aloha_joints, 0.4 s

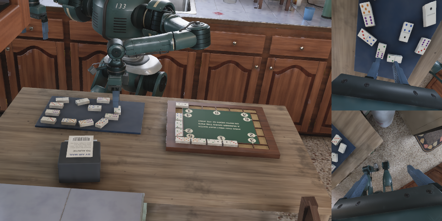R joints 120 53 -97 119 -66 97 -114, 364 -203 1063, 0 0 -100, 0 -100 0, 110. L joints 105 56 -108 109 -85 82 -8, 434 256 918, 0 1 -100, -87 -50 0, 35. Torso joints 352. Base. Camera 1523 1001 1647, -78 -38 -50, -48 88 7
[1.827, 0.972, -1.893, 1.907, -1.475, 1.434, -0.146, 0.32, 2.102, 0.930, -1.691, 2.069, -1.146, 1.689, -1.996, 1.00, 0.352, 0.000, 0.000, 0.000]

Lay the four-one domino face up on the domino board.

[1.775, 0.742, -1.883, 1.853, -1.473, 1.369, 0.033, 0.32, 2.102, 0.930, -1.691, 2.070, -1.146, 1.688, -1.996, 1.00, 0.352, 0.000, 0.000, 0.000]
